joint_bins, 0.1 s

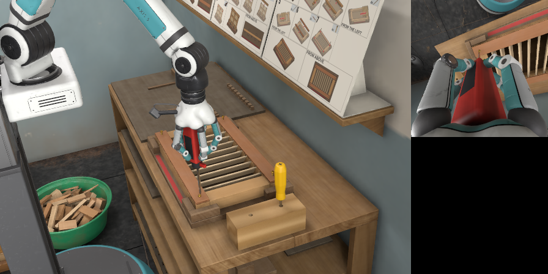R joints 47 32 108 -1 41 -62, 401 -373 204, -2 0 -100, 96 27 -2, 39, tips 0 -29 146, 27 -11 146, 19 20 145, -8 24 145, -24 -4 145. Torso joints 752. Base. Camera 82 -1422 882, 27 82 -50, 93 -35 -8

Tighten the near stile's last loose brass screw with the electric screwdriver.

128 128 128 128 129 128 38 128 128 128 128 128 128 128 128 128 128 128 128 128 128 128 128 128 128 128
